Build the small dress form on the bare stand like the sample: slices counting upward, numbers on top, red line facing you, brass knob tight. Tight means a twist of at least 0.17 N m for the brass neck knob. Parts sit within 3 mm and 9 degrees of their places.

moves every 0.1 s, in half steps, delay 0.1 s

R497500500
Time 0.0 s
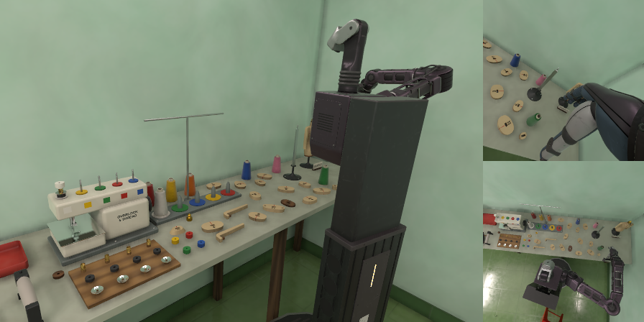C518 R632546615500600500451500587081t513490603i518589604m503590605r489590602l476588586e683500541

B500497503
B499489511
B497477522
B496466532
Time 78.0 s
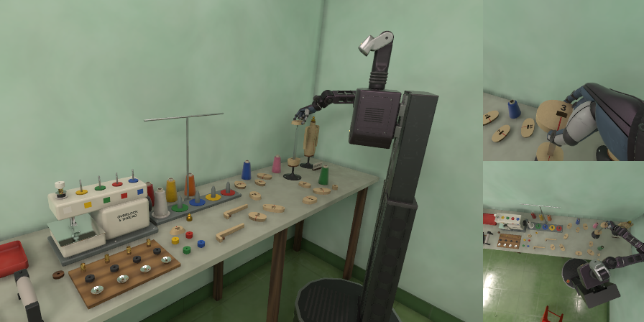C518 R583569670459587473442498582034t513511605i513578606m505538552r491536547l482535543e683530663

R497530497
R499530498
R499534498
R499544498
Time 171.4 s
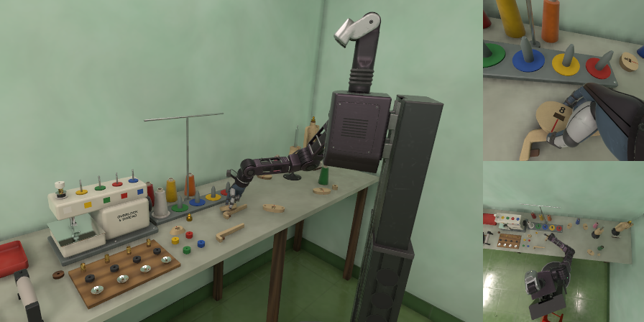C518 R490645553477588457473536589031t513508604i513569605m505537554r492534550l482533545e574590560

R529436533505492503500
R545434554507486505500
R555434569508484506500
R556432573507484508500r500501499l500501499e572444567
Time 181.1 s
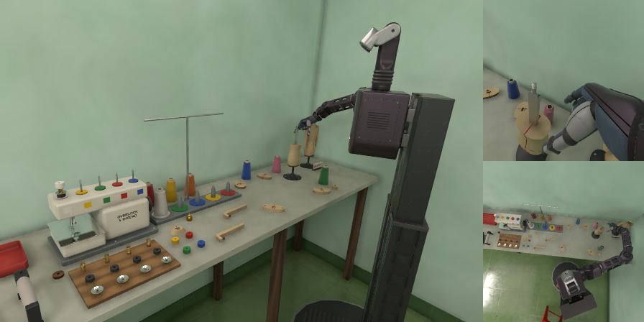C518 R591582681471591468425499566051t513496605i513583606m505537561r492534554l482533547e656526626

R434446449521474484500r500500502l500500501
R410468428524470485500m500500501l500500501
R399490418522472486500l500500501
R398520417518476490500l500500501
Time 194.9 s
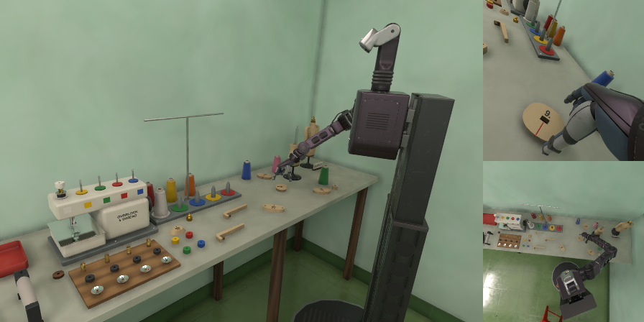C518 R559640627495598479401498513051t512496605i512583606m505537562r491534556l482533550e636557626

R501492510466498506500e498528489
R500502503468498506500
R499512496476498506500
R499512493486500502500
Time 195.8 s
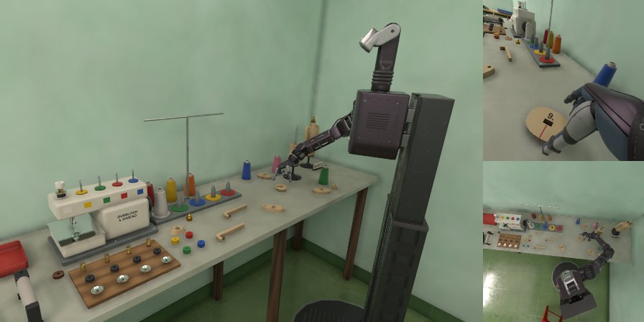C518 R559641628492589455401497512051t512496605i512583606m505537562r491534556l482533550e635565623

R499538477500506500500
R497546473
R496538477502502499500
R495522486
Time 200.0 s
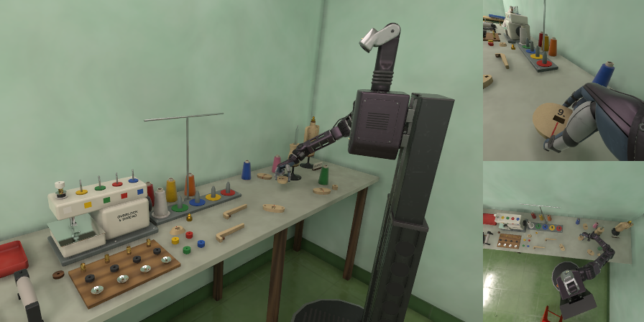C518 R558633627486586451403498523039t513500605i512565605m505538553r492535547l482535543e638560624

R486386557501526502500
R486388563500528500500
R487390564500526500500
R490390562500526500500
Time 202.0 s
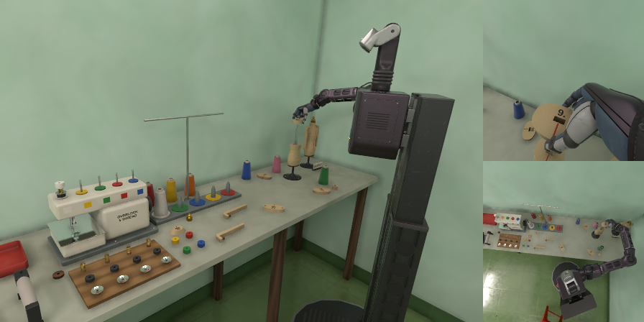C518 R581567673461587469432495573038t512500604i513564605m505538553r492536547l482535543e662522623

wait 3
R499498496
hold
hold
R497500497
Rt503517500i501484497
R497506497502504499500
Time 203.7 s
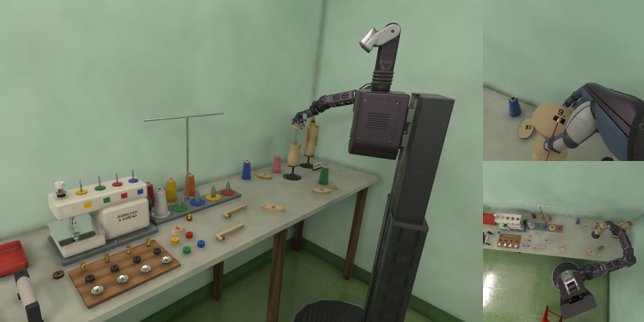C518 R581576672460587472435494576038t513500604i513564605m505538553r492536547l482535543e661523623

R497574497
R499584498
R499578498
R499560498
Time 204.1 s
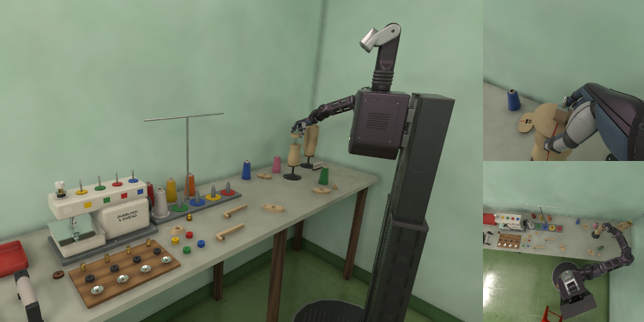C518 R581590672460587472435494576038t513500604i513564605m505538553r492536547l482535543e658527625

R499542498
R499526498502500499500
R499510498
hold
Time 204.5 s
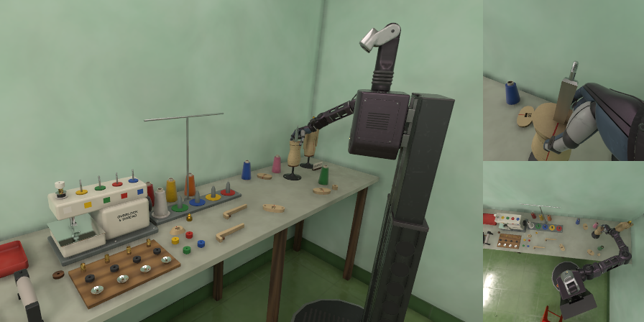C518 R581599672460587472435494576039t513500604i513564605m505538553r492536547l482535543e655531626

hold
Rt501513501i501488498
R497500497502500499500t500504501i500496500
R497500497503500497500t500499500i500501500
R500496500t499496500i500504500
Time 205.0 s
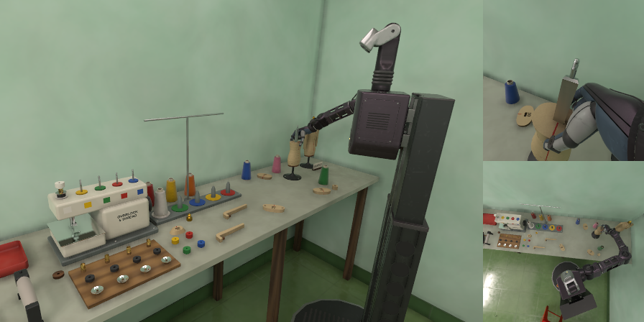C518 R581600672460588473435494576038t513500605i513564605m505538553r492536547l482535543e655531626

R511478512500502500500t499494500i500506500
R519456531497504503500t500491499i500518500m500499504r500500501l500499503
R510436547497510503500t500495499m500499506r500498505
R489430557498516501500i500510499m500499506r500499504l501498505
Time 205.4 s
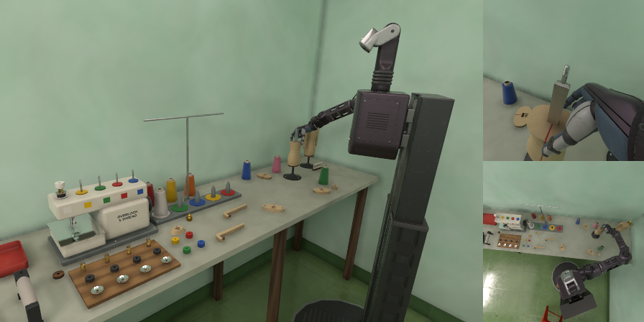C518 R583596675460588473436494577050t512493604i512573606m505537554r492536547l482535543e656530626

R460438551500520500500t500503501m500500505r500497504l500500503
R439452543502522499500t500505501r500498503l500500502
R420468527502522499500m500500502l500500501
R410480513500522500500r500501502l501499502
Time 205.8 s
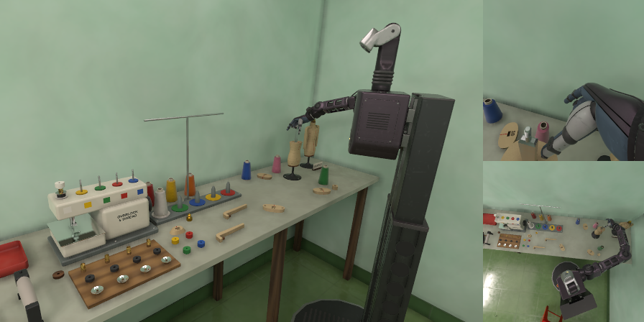C518 R577584686457587478446494584054t512494604i513583605m505537561r492533553l482534548e652532628

R399498488500518500500m500500501r500501502
R397514465502514499500r500501501e444520509
R406532447500510497500
R422542441502510499500
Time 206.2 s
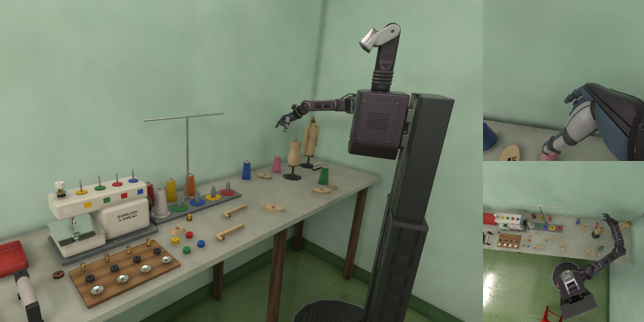C518 R558583685455588483456495590051t512496605i513583605m505536562r492534555l482533550e640537630

R447552446500514500500
R465554454500520500500
R480558462499526498500
R487562464499528498500
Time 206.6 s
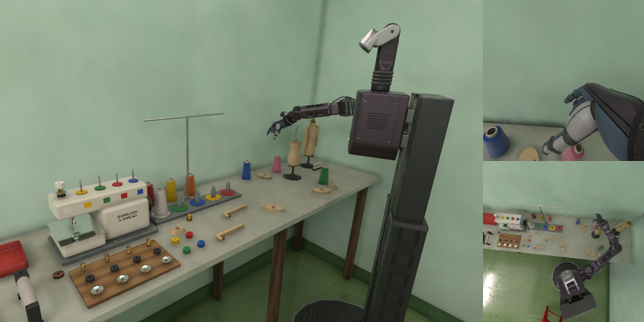C518 R546593675455588487465495594051t512496605i513583605m505537562r492534555l482533550e634541630

R495570464499534498500
R501580462499540498500
R508596461500550500500
R511610461500558500500
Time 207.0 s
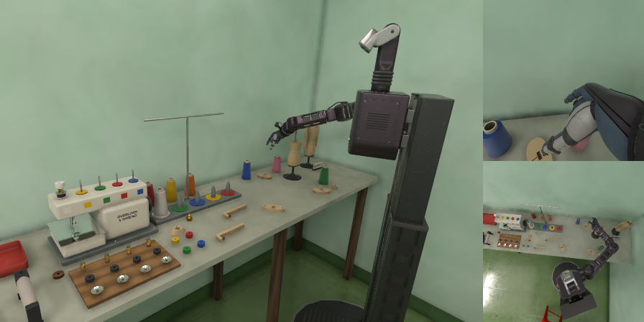C518 R544610668454589499491497600051t512496605i513583605m505537562r492534555l482533550e628551628

R509620465499558498500e440574471
R503620470499552498500e429576461
R494600481500538500500e435564459
R489572491500522500500
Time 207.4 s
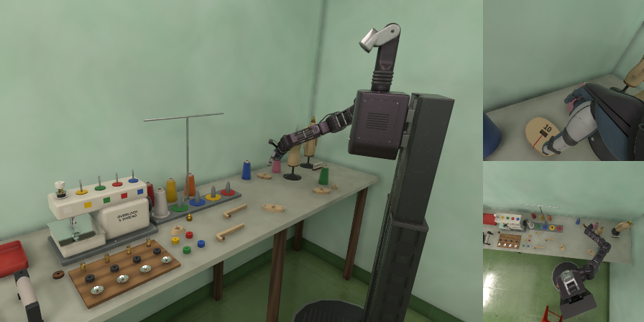C518 R546631663456589513525498597051t512496605i513583605m505537562r492534555l482533550e619563623

R492538497500510500500
hold
hold
hold
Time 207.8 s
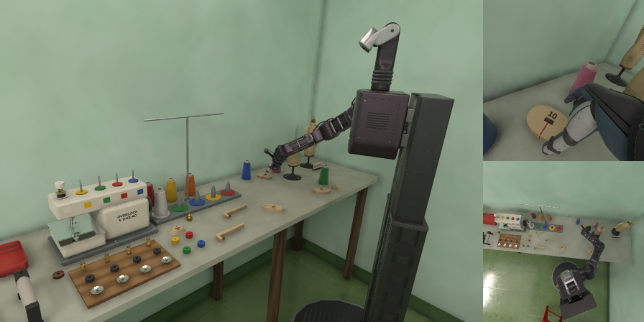C518 R544641662458589518535498594051t512496605i513583605m505537562r492534555l482533550e612569618

hold
hold
R502498499
hold
R502498499
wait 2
R493516504
R483536507
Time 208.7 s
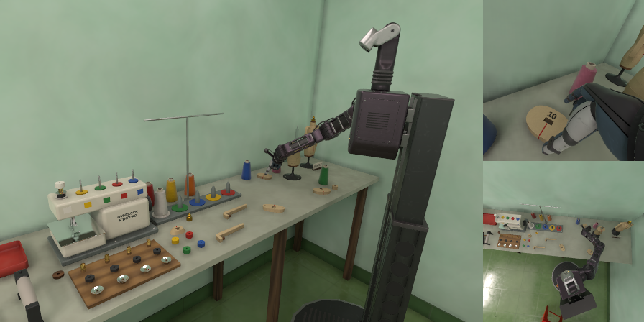C518 R544641662458589518535498594051t512496605i513583605m505537562r492534555l482533550e611570618

R478544509
R481538506
R489522502
hold
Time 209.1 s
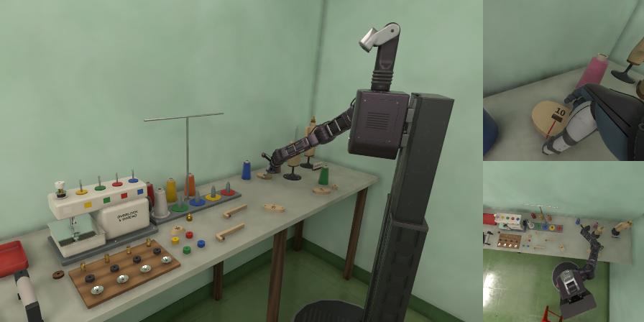C518 R541648664458589517535498594051t512496605i513583605m505537562r492534555l482533550e604574613

hold
hold
hold
Rt500504500i500494500
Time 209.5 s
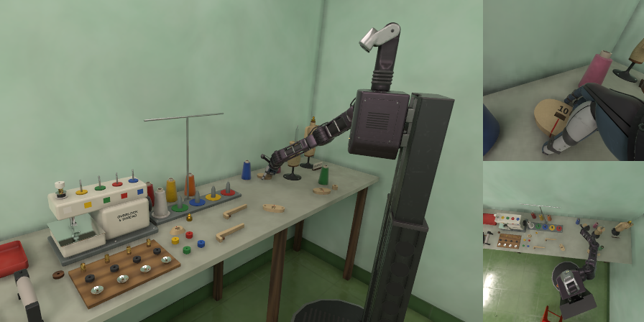C518 R540650664458589518535498594051t512496605i513583605m505537562r492534555l482533550e602575612

R502498499501500502500
R502498499503500503500t500504500i500495500
Rt500503500i500495500
R502498496501500504500t500503500i500494500
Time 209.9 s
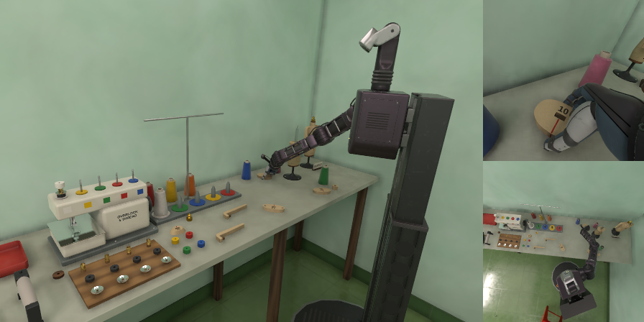C518 R540649664457588518535497594043t512501605i513576605m505537562r492534555l482533550e603575612

Rt500503500i500495500
R502498499501500504500t500503500i500495500
Rt500502500
R502500499503500503500t501508500i501491500m500500498r500500499l500500499
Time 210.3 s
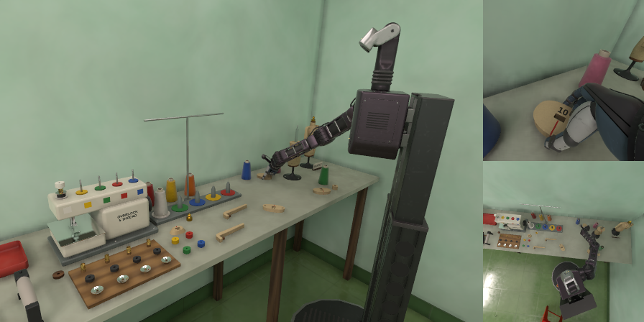C518 R540649664454587519535498594040t512502605i512572605m505537562r492534555l482533550e604575612

R503498497503500503500t501514500i501486499m500500497r500500497l500500498
Rt501516500i501485499
R502498499t500516499i501484498m500500497l501500498
Rr500500498l501501498
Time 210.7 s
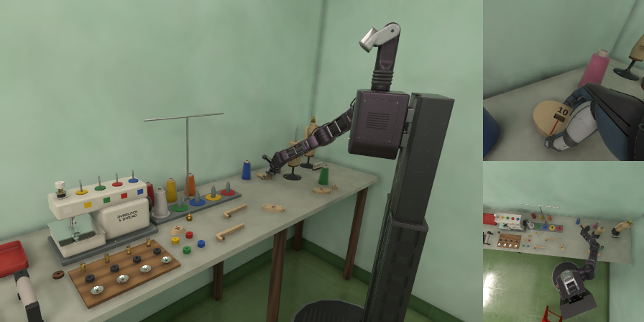C518 R540649664453586520535497594038t513503605i513571605m505537559r492534553l482533548e605575612

Rt500516499m500500497r500500498
Rr500500498l500500498
R499478498500496500500
R500444500500490500500m500500498r500500498l500500498
R503408503500474500500e563440559
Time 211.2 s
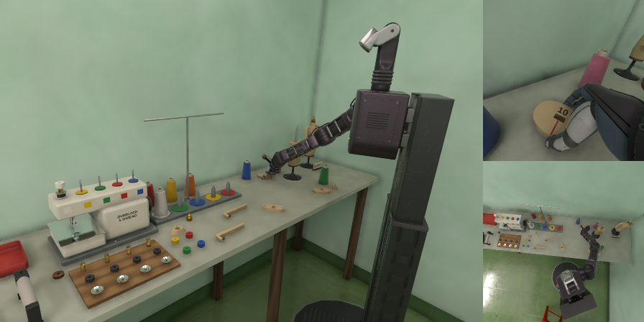C518 R540648664453586519534497594038t512503604i513570605m505537556r492533550l483533545e605575613

R505380506500454500500e584414568
R509370508500438500500m500501498r499501499l500501499
R511368509500430500500
R511380509497436500500
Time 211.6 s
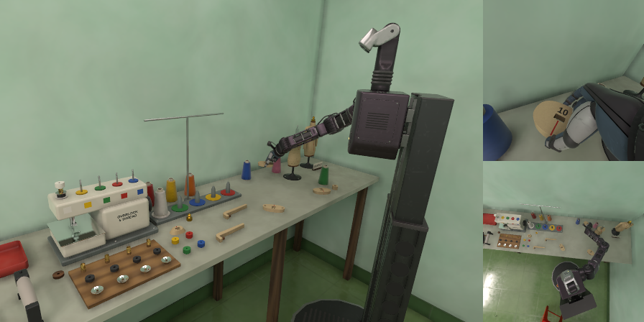C518 R541624665450586503501497600038t512503604i513570605m505537554r492534548l482534544e624556627

R511388512498446501500
R513398512500456500500r500501499l500501499
R516404512500466500500
R523408511500472500500
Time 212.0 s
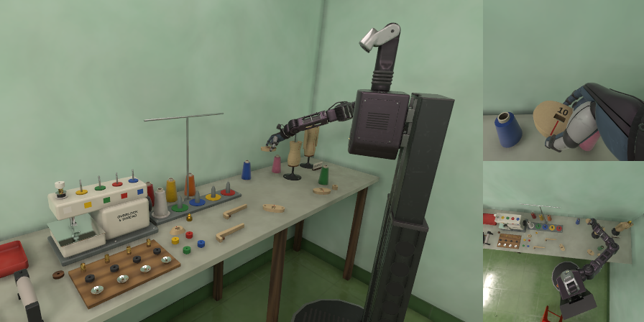C518 R544603667452587485467498594038t512503604i513570605m505538553r491535548l482535543e634543630

R531410510500474500500
R543412510500476500500
R556412509500474500500
R573414508500472500500
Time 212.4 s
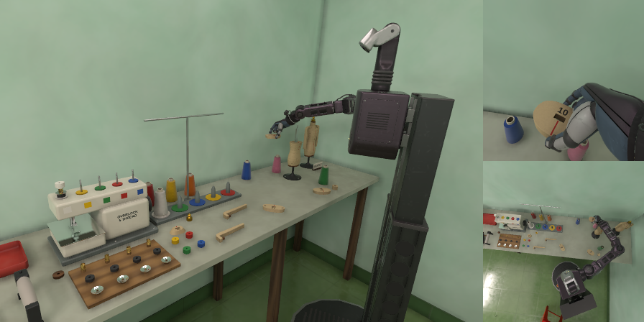C518 R549587670455587478453498588038t512503604i513570605m505538553r491535547l482535543e640537630

R589418504500472500500
R600424502499470498500
R608430501499470498500
R596454501500472500500
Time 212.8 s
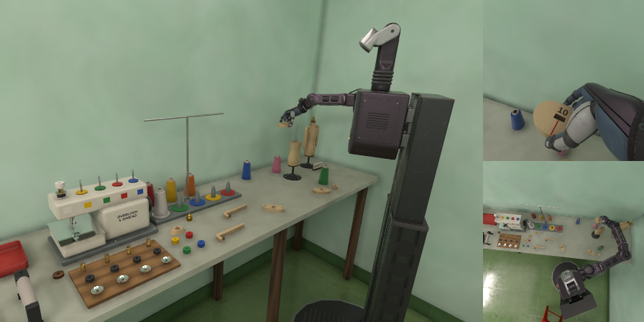C518 R566571671460587470437498578038t512503604i513570605m505538553r491535547l482535543e653530627

R569488500500480500500
R537508500
R513508499499496498500
Rt502517500r500501500
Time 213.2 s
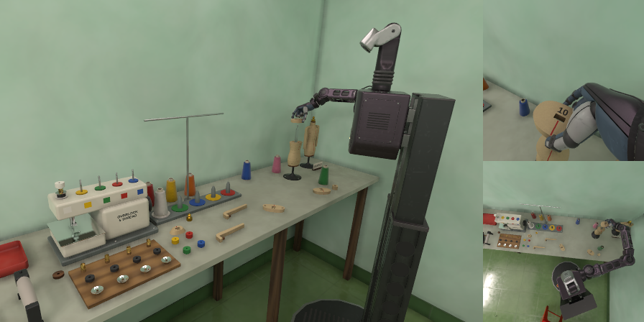C518 R582566671464587465427498568038t512503604i513570605m505538553r491535547l482535543e661527624

hold
hold
hold
hold
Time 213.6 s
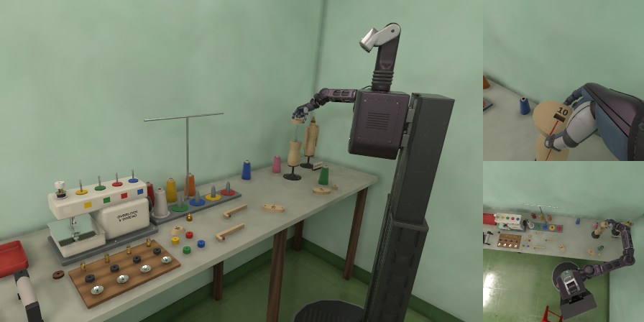C518 R582567672465587464427498568038t513503605i513570605m505538553r492536547l482535543e661527624

R497502497
hold
hold
hold
R500510497502500499500
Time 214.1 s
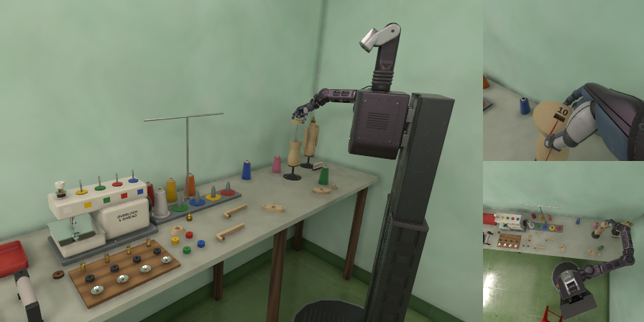C518 R582567671465587464427498568038t513503605i513570605m505538553r492536547l482535543e661527624

R500520497502498499500
R500526497
R499526498
R499526498
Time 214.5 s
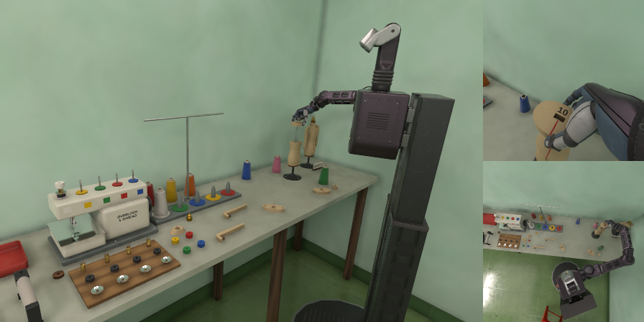C518 R582571671466587464426498567038t513503605i513570605m505538553r492536547l482535543e661527624

R499526498t500517499
R500528497
R499532498
R497550497
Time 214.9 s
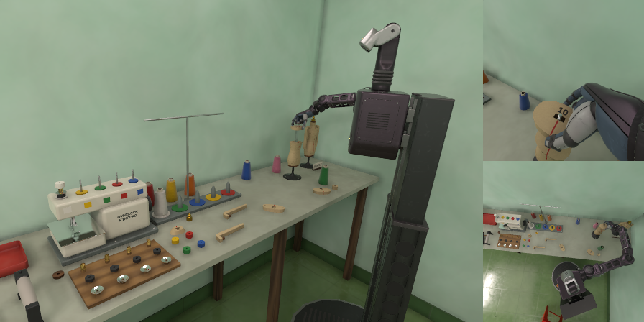C518 R582577671466587464426498567038t513503605i513571605m505538553r492536547l482535543e660528624

R497568497
R500572497
R499562498
R499546498
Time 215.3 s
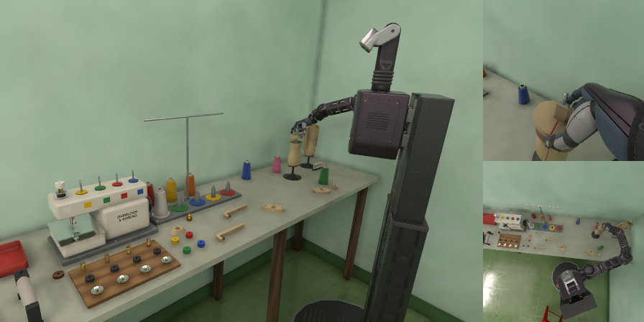C518 R582591672466587464426499567038t512503605i513571605m505538553r492536547l482535543e656531626

R500532497
R500516497
hold
hold
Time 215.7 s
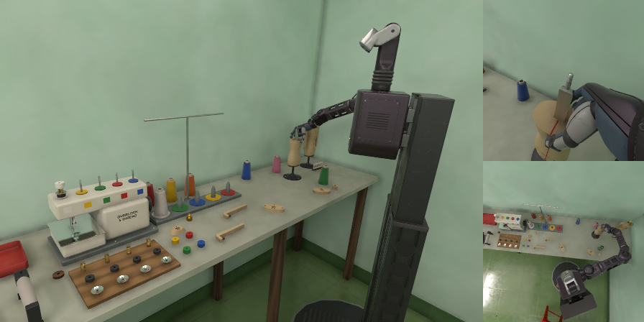C518 R582595672466587465426498567038t513503605i513571605m505538553r492536547l482535543e655532626

hold
R499502498502500499500t500508500i501492500
R497500497503500497500t499500500i499500500
R497500497503500497500t500498500i500502500
R502498499t500496500i500504500
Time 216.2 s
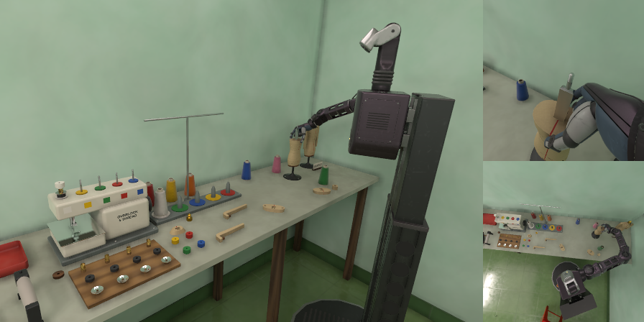C518 R582596672467588466426498567041t513502604i512572605m505538553r492536547l482535543e655532626

R513482512500502500500t500491500i500512500m500499502r500500501l500500501
R531466526497504503500m500500505r500499504l501497503
R549464534497512503500t500498500i500506500m500500505r500499503l500499503
R560476532500522500500m500500505r500499505l501498503e532492488
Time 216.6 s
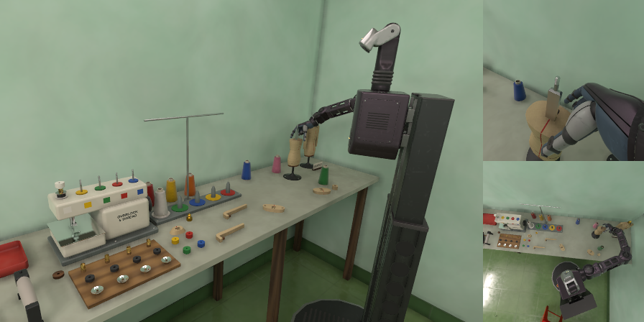C518 R586592675465587466427498569054t513493604i512584605m505537556r492535550l482533545e656531626

R559510512502534499500m500500504r500500503l500500504
R549544489502542499500m500499504r500500503
R538572467502546499500
R529586451502546499500m500500501r500500501l500500501
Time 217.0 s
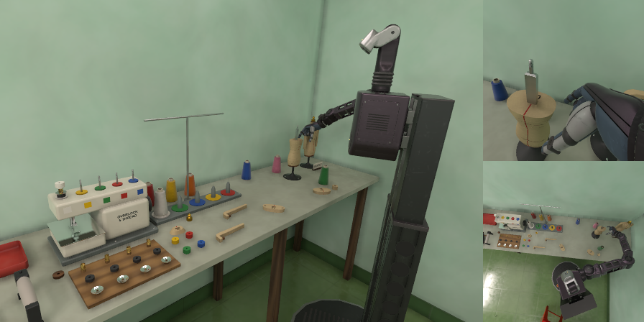C518 R597596677458588475446498584052t513496605i513583605m505536562r492535554l482533549e663528623

R523588432502542499500r500499501
R520582416502536499500e483482507
R516572398500530497500e478490511
R512562386500522497500r500500501
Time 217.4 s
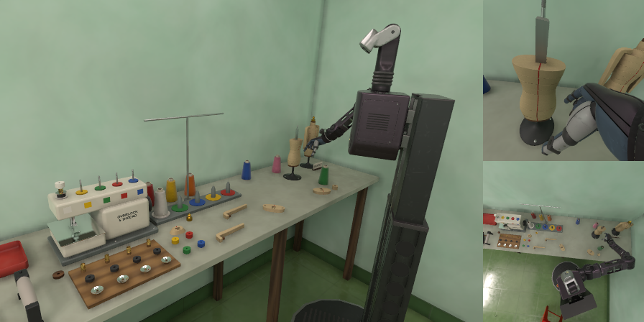C518 R602615661454588489473498596052t513496605i513583605m505537562r492534555l482533549e663524623

R509552377500516497500
R509544374502510499500
R514538376502506499500
R520538381502504499500
